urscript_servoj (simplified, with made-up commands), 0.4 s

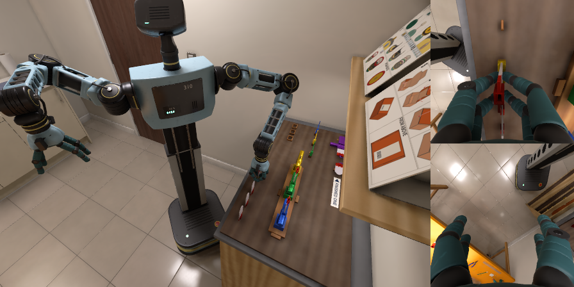R joints 64 135 -49 135 -62 92 98, 224 -430 1269, 0 0 -100, 0 100 0, 112, tips 19 -66 131, 19 66 131, -19 66 131, -19 -66 131. L joints 46 76 -94 121 -127 57 95, 294 304 909, 0 0 -100, 77 64 0, 0, tips 19 6 131, 19 -9 131, -19 -6 131, -19 6 131. Torso joints 884. Base. Camera 832 -119 1725, -71 26 -66, 37 93 -3
right: servoj([1.1102, 2.3528, -0.8500, 2.3610, -1.0775, 1.5981, 1.7027])
right: rq_move(0)
right: set_thumb([0.019, -0.066, 0.131])
right: set_index([0.019, 0.066, 0.131])
right: set_middle([-0.019, 0.066, 0.131])
right: set_ring([-0.019, -0.066, 0.131])
left: servoj([0.8041, 1.3349, -1.6379, 2.1071, -2.2196, 1.0028, 1.6640])
left: rq_move(255)
left: set_thumb([0.019, 0.006, 0.131])
left: set_index([0.019, -0.009, 0.131])
left: set_middle([-0.019, -0.006, 0.131])
left: set_ring([-0.019, 0.006, 0.131])
set_torso([0.884])
set_base([0.000, 0.000, 0.0000])

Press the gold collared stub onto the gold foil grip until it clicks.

left: servoj([0.8635, 1.4568, -1.5764, 2.2225, -2.1127, 1.0785, 1.5951])
left: set_thumb([0.019, -0.026, 0.106])
left: set_index([0.019, 0.035, 0.089])
left: set_middle([-0.019, 0.037, 0.088])
left: set_ring([-0.019, -0.037, 0.089])
set_base([0.000, 0.000, -0.0001])
